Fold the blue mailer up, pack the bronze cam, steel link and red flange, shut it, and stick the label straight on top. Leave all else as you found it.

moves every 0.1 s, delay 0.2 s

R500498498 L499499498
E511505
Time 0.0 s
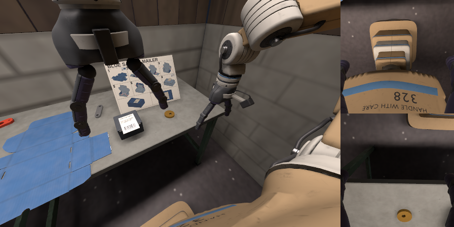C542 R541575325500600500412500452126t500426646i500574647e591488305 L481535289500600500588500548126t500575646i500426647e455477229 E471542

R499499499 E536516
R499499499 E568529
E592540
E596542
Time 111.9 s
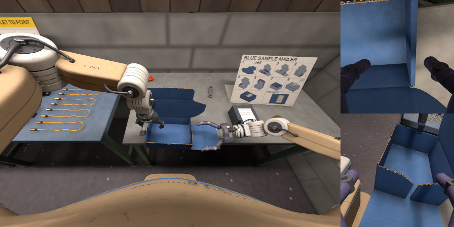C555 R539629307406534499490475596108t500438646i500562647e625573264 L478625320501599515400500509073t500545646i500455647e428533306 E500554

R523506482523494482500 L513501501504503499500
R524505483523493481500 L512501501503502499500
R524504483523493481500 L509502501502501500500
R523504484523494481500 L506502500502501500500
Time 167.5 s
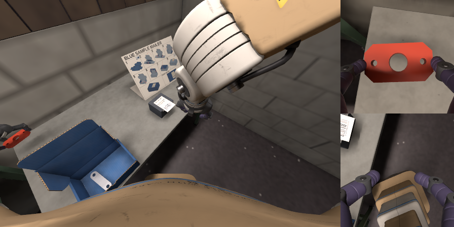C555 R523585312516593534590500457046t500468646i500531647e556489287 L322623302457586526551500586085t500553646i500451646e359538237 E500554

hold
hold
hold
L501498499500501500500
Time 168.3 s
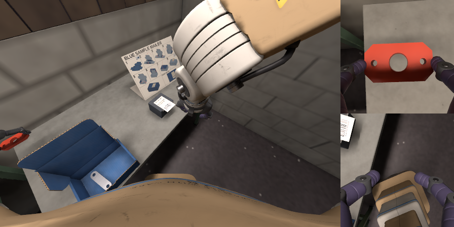C555 R523585312516593534591500457046t500469646i500531647e556489288 L328618298462586533565500576085t500553646i500451646e359539223 E500554

B493498530
B491497540
B489496549
B488495557
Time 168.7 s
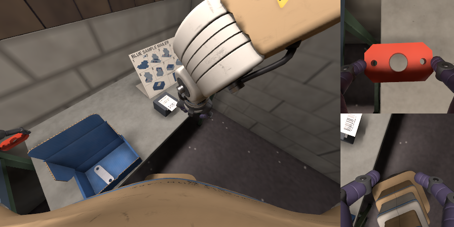C555 R523585312516593534590500457046t500469646i500531647e557489287 L328618297462587533565500576085t500553646i500451646e359539225 E500554

B486495564
B484494570
B483493574
B483493577
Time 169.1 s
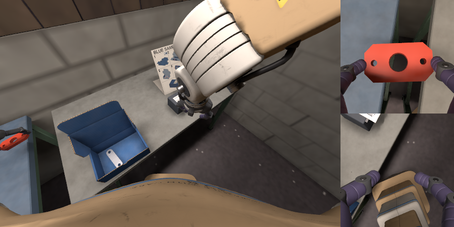C555 R523585312516593534590500457046t500468646i500531647e557489287 L328618298462587533565500576085t500553646i500451646e359539227 E500554

B483493581
B482493581
B482493579
B483493577
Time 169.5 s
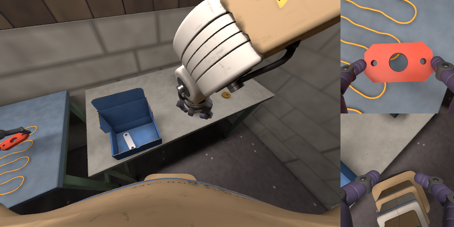C555 R523585312516593534590500457046t500468646i500531647e558489287 L328618298462587533565500576085t500553646i500451646e359539228 E500554

B484494573
B485495567
L501498500 B487495558
B489495551
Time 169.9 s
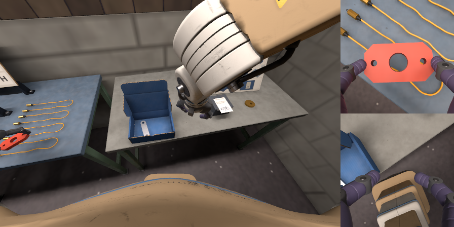C555 R523585313516593534590500457046t500469646i500531647e557489288 L328618298462586533565500576085t500553646i500451646e359539227 E500554

B491496542
B493498533
B495499523
B497499513
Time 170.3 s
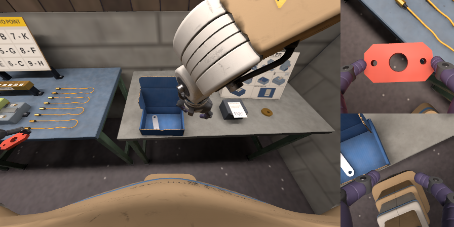C555 R523585313516593534590500457046t500469646i500531647e557489288 L328618298462586533565500576085t500553646i500451646e359539226 E500554

hold
hold
hold
hold
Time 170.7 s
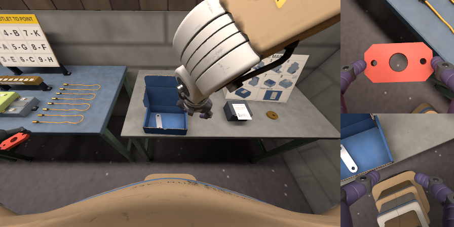C555 R523585313516593534590500457046t500469646i500531647e556489288 L328618298462587533565500576085t500553646i500451646e359539224 E500554

hold
R526507506501501500500t500494500i500506500 L527498503500506500500
R551516513502502499500t500482500i500518500 L553499508500512500500
R563520516502503499500t500481500i500519500 L564499510500515501500
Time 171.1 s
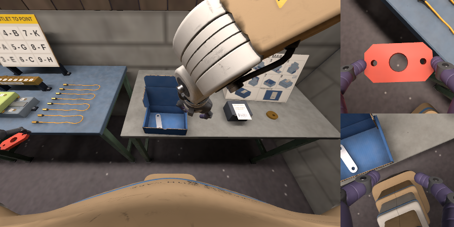C555 R524586313516593534591500458046t500468646i500531647e556489288 L329618298462587533566500575085t500553646i500451646e359539223 E500554

R561519516503503499500 L563500510500515500500
R560518515503502498500e540513507 L562501510500515499500
R559518515503502498500e542514504 L562501510500515499500
R558518515503503498500e547521504 L560500509500515500500
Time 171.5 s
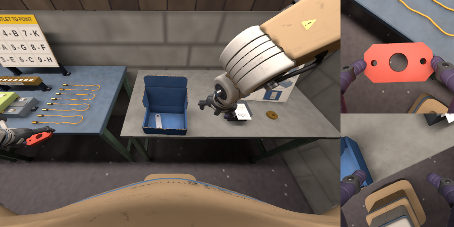C555 R549595320519591536589500454084t500449646i500549647e573494293 L356618303470586541581500559085t500553646i500451646e358538226 E500554

R560519516503503498500e554528501 L562500510500515500500
R560519516503502499500e556531494 L563500510499515499500
R560518516503502498500e558535487 L562500510499515499500
R560518516503503498500e555539481 L561500509500515500500e518496561
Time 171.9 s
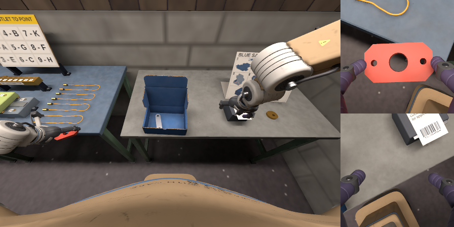C555 R575603328522590539587500451085t500448646i500551647e595503294 L382619308479586546592501540085t500553646i500451646e358538240 E500554

R560518516503503498500e550540476 L561500509500514500500
R559518516504502498500e545540471 L560499510500514500500
R560518516504502499500e538537470 L562500510500515499500
R561518516504503499500e529529472 L562501510500515499500
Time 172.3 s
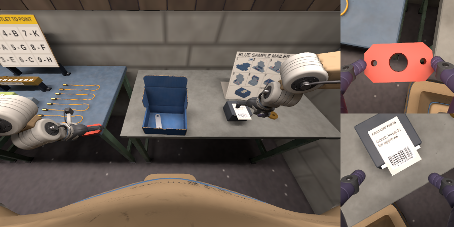C555 R600612335526588540585499447086t500448646i500551647e618518286 L409620313490586549598501519085t500553646i500451646e366536266 E500554

R560517516504503498500e519521478 L560500510500514500500
R560518517504502498500 L562500510499515500500e553494542
R558517518504502499500e508518488 L561500510500515500500e551493533
R558516517504502499500e503518495 L560500510500515499500e546498523
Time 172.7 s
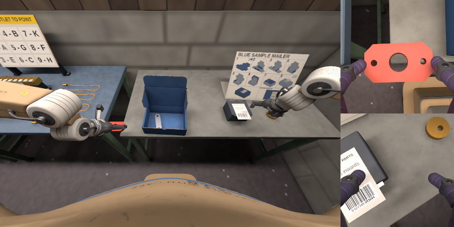C555 R626621342530586542583499444086t500448646i500551647e631531274 L435621318501587550600501497085t500553646i500451646e385536290 E500554

R559516517504502498500 L561500509500515499500e541503517
R558515518504502498500e492518511 L560499509500515499500e537504513
R553513518504502498500 L560499510500515499500e535508509
R533510510503501499500 L560502510500515499500e533513507
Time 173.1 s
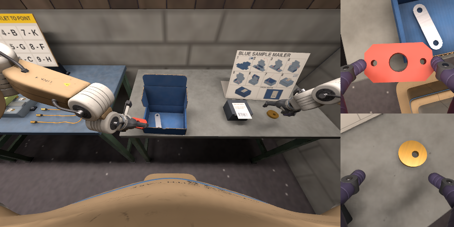C555 R652629349533584544581499441086t500448646i500551647e632537272 L462621323512587548597501475085t500553646i500451646e406534302 E500554

L559500510501515499500e533511505
L558499510501515499500
L555500509500514499500
L533499506500509499500
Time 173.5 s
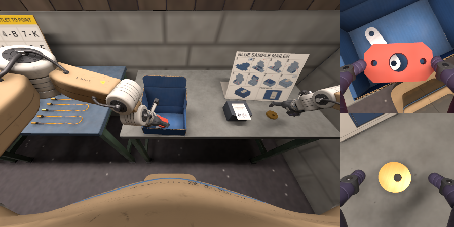C555 R664633352534582545580500440086t500448646i500551647e629543275 L489623327522587544589501455085t500553646i500451646e422538305 E500554

R498498500 L511498502
hold
R498497499 L497498499501500499500
hold
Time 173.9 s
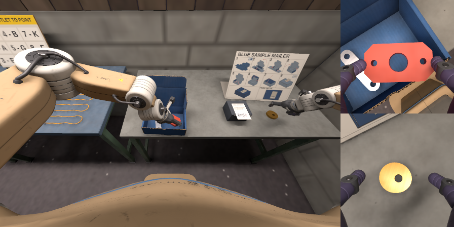C555 R663633353535582546580500440086t500448646i500551647e629543275 L501623330527587541584500445085t500553646i500451646e432540305 E500554

hold
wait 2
L498499499
L496499499
hold
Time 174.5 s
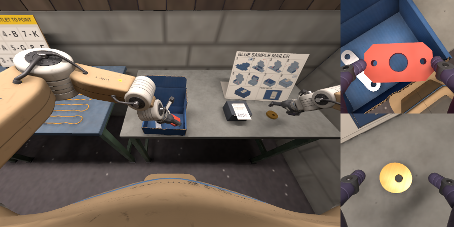C555 R664633353534582546580500440086t500448646i500551647e629543275 L501623330528587542584500445085t500553646i500451646e432540305 E500554

hold
L499499498
hold
R499499498 L499499501
R500514500 L499502516
